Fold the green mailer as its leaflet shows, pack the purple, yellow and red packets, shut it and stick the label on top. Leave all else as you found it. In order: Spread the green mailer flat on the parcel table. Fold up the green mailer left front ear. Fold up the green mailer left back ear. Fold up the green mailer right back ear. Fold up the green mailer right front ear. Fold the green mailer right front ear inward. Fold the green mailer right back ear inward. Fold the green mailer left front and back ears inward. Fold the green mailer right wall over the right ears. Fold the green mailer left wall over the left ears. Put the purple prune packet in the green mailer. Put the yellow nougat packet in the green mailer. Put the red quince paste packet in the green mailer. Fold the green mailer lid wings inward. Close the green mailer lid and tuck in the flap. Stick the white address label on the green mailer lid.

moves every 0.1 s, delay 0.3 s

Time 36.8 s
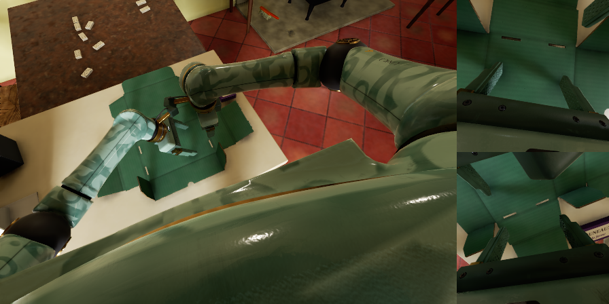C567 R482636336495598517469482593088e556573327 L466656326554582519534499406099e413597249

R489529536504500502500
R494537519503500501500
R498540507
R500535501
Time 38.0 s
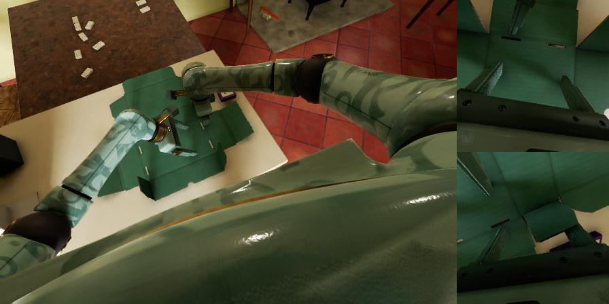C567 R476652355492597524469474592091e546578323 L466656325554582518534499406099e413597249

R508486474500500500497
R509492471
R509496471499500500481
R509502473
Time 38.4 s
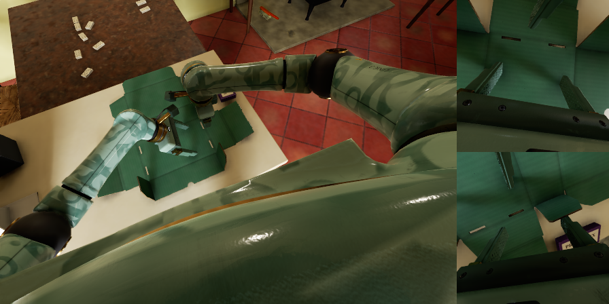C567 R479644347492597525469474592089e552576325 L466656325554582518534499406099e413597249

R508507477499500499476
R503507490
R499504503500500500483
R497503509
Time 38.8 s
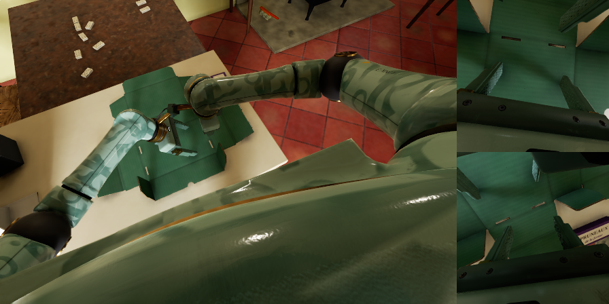C567 R482643335492597524469474592054e558577324 L466656325554582518534499406099e413597249

R497502508
R498501506
hold
hold
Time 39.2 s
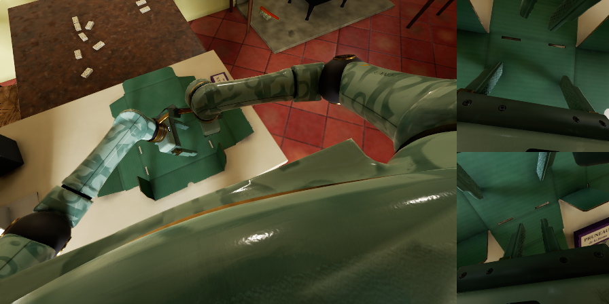C567 R482645335492597525469474592028e558578323 L466656325554582518534499406099e413597249

hold
R500485501 L499513498
R502470497499500500523
R509469482497498499500 L499515498
R518478464494495497535 L499516498
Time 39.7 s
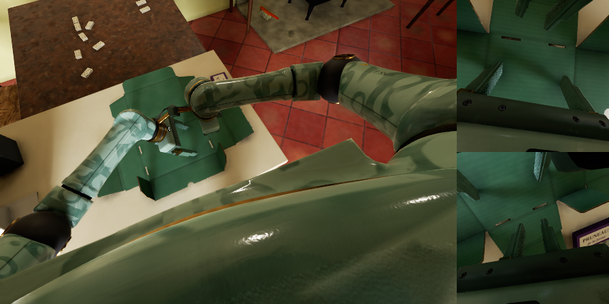C567 R482645336492597525469474592028e557578323 L466656325554582518534499406099e413597249

R524488451492494496500
R525498449491494496510 L499517498
R520512458492495497500
R514524472494497497500
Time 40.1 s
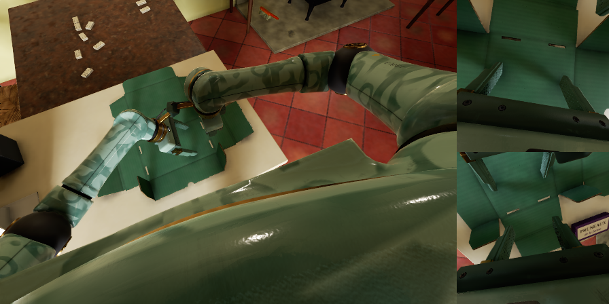C567 R486633329492598521466478592078e561574326 L466656326555582519534499406099e413597250

R507532486
R502534496
R500530500
R500523502
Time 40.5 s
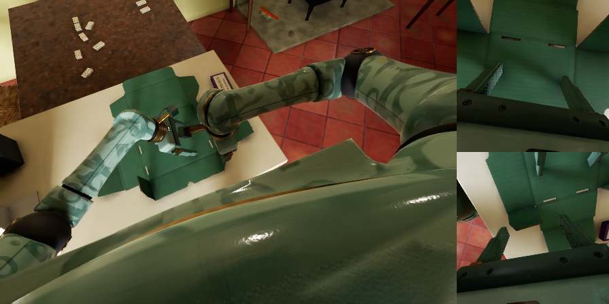C567 R494637311495599510459489591088e566577324 L466656326555582519534499406099e413597250

R499509504
R497496506
R496488508
R497486509
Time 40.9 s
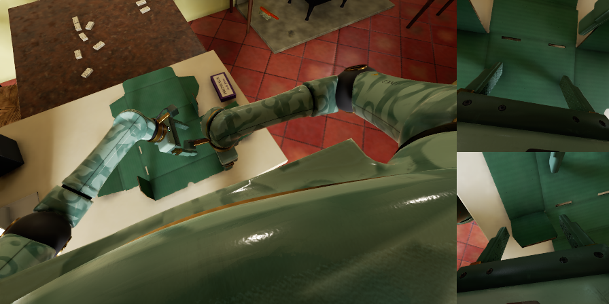C567 R494649310496599509459490591088e566582320 L466656326555582519534499406099e413597250

R496486509
R495487511
R494488513
R493489515
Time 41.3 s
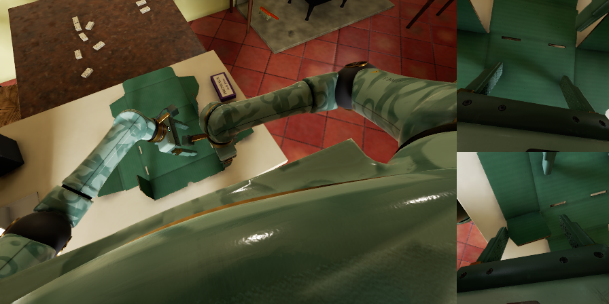C567 R493646312496599509459490591088e565580321 L466656326555582519534499406099e413597250

R493491515
R494493514
hold
R498500507
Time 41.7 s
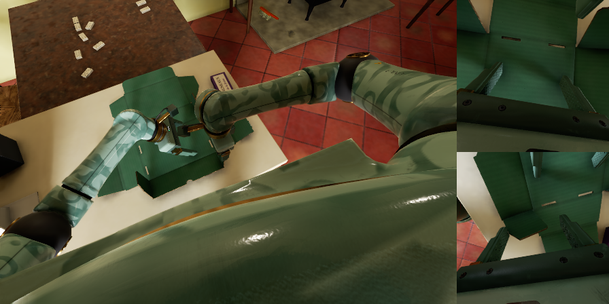C567 R491640316496600508459491591088e564577324 L466656326555582519534499406099e413597250

hold
hold
R496500509502499501500
R494498514
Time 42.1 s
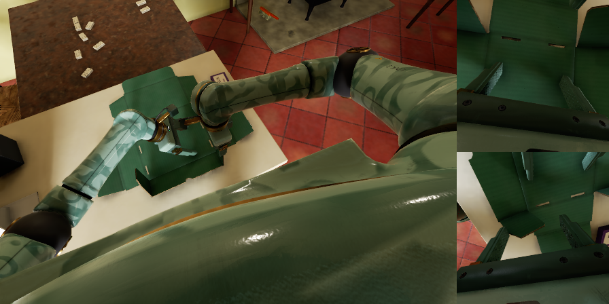C567 R490638318496600508459491591088e563576325 L466656326555582519534499406099e413597250

R492499518503500501500
R491500520504500501500
R490503522
R490506522503500502500
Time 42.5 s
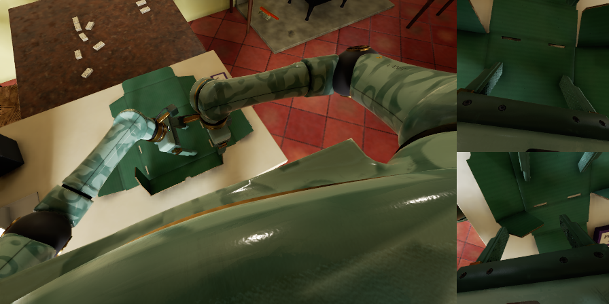C567 R489637320496600508458491590088e562575326 L466656326555582519534499406099e413597250

R490509522504500502500
R491512520
R491514519
R492516517503500502500
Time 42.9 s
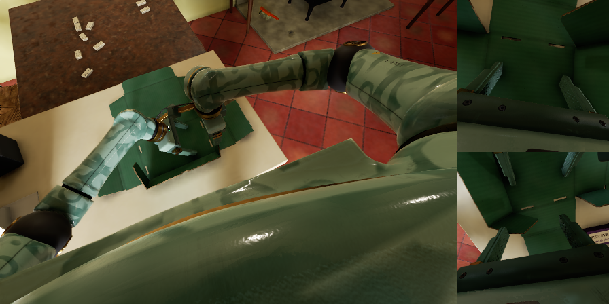C567 R486635327495599510458489590088e560573327 L466656326555582519534499406099e413597250

R493517514504500502500
R495517510
R498515505
hold
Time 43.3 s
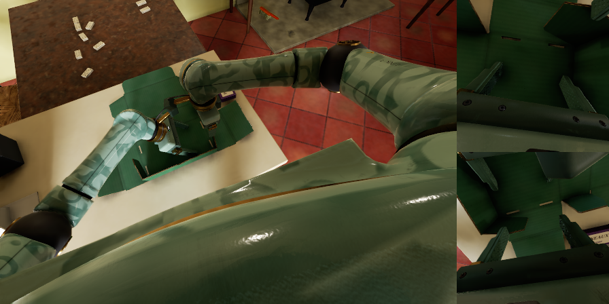C567 R482637335494599512458486590087e556574327 L466656326555582519534499406099e413597250

hold
hold
R498494504502500501500
R494481513
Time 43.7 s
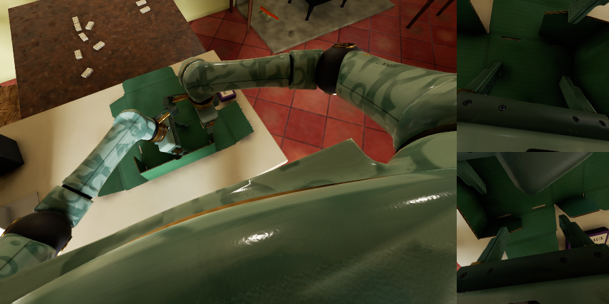C567 R480639338494599514458485589086e555574326 L466656326555581519534499406099e413597250

R485482535504501503500
R478496550505501503500
R478512551506500503500
R482523541505500502500
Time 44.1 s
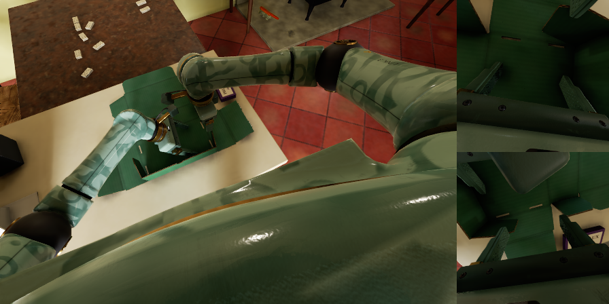C567 R479635340493599516458483589088e554572327 L466656326555582519534499406099e413597250

R490532523503500502500
R496536509
R499534502
R500528500
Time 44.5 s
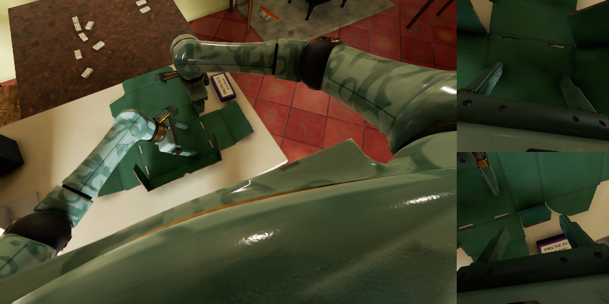C567 R471638359490597522459476588088e545572326 L466656326555582519534499406099e413597249

R502514497
R503501494
R503492493
R504490493
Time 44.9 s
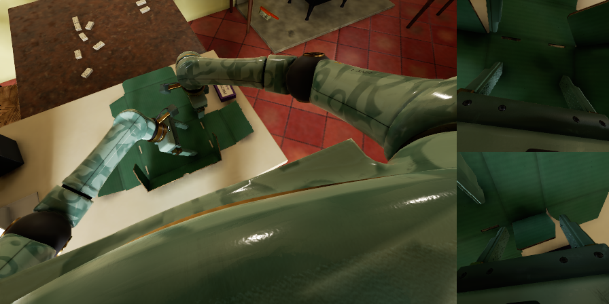C567 R470651361489597523460475588088e540577323 L466656326555582519534499406099e413597249

R504489492
R504489491
R504490490
R505492488
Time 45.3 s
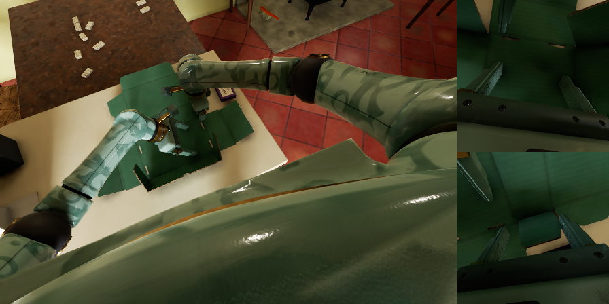C567 R472649358489597523460474588088e544577323 L466656326555582519534499406099e413597249

R506494488
R505496489
R504500493
hold
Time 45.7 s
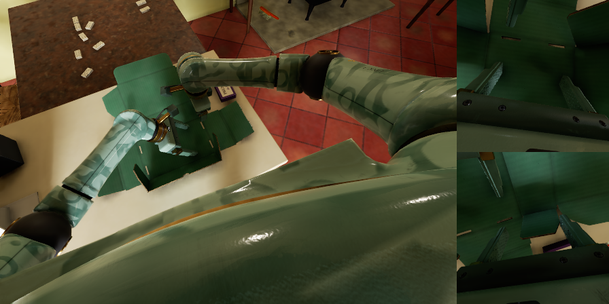C567 R474644354489596524460473588089e548576324 L466656326555581519534499406099e413597249

hold
R503505493498500498493
R506503489498500498481
R508504485
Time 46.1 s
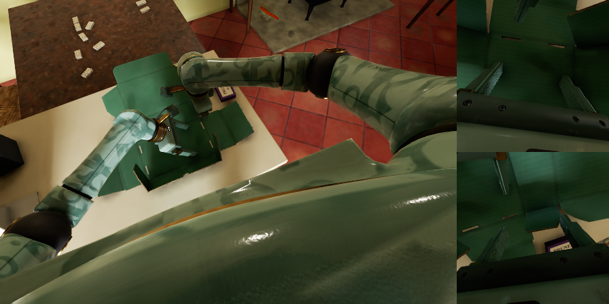C567 R475641352488596525460472587089e551576325 L466656326555581518533499406099e413597250

R508506483496500499486
R508508482
R508512482496500498483
R508515483
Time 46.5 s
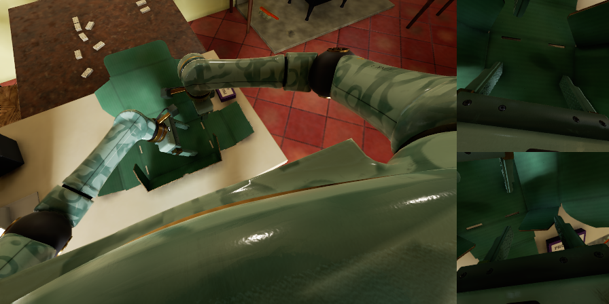C567 R476640349488596527460471587071e553576325 L466656326555581518533499406099e413597250

R507519485496500497479
R505521490
R503520496
R501518500
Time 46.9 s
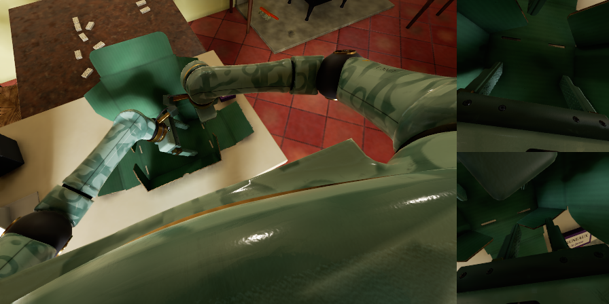C567 R478639343487595527461470587042e556577325 L466656326555582518533499406099e413597250

hold
hold
hold
hold
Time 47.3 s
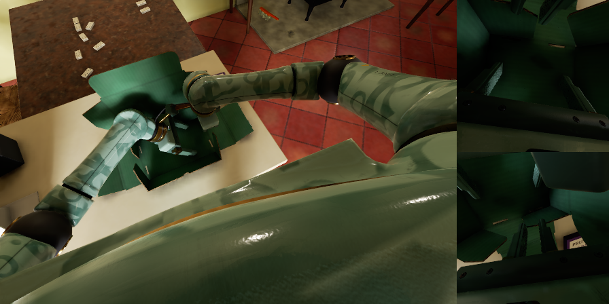C567 R480642338489596525460472588021e557579324 L466656327555582519534499406099e413597251

R500511506 L498505496500499503500
R501512505 L495490496500497504494
R502512504499500499500 L488469495499495505500e482496490
L481451492499493507478
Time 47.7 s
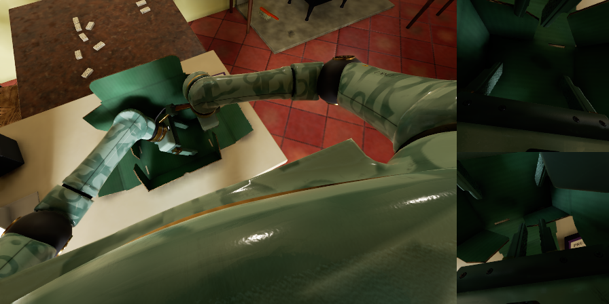C567 R480642338489596524460473588021e557579324 L466656327554582519535499406099e413597250

L470454482497495513500
L462462472495497518480
L457469466494498521500
L457473463493499521488
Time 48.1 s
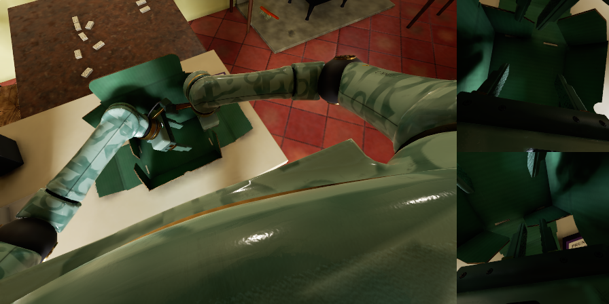C567 R480642338488596525460472587023e557579323 L462645323547585522542501409073e406595246

L458481458491499521500
L461492456491499520495
L469505462492500516500
L478515472494500511500
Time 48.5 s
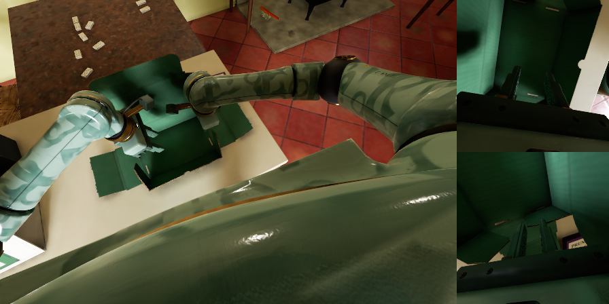C567 R480642338488596525460472587022e557579323 L445630310521596517544507410041e391585243

L488517486496500506500
L495515496
L497511505
L496509510
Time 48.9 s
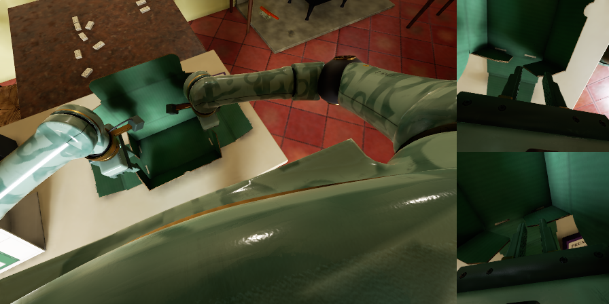C567 R480642338488596526460472587022e557579323 L432631294499600508543508410036e384579238

L494507514
L493509515
L493511516e507507505
L493513516
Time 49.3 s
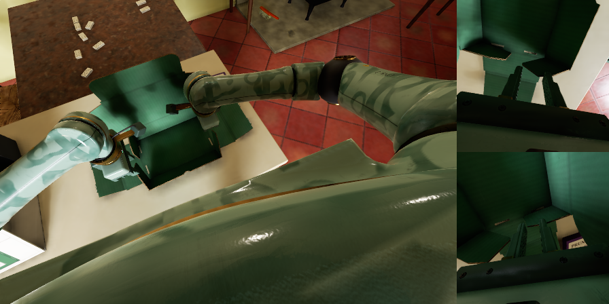C567 R480642339488596526460472587022e557579323 L430635295497600506543507410036e385581237

L494515515
L495517514
L495516512499500500500
L497513510498500499500
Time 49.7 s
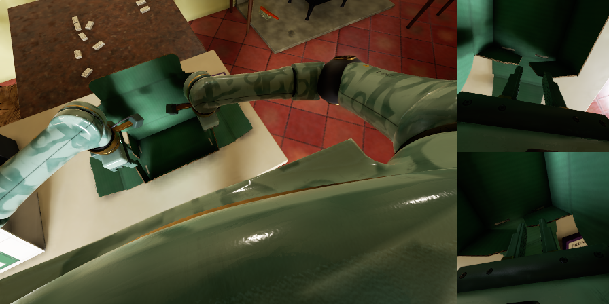C567 R479642338488596526460472587023e557579323 L427637302497600506543507410035e387581240

L498511507497500499500
L499512505497500498500
hold
L500513501
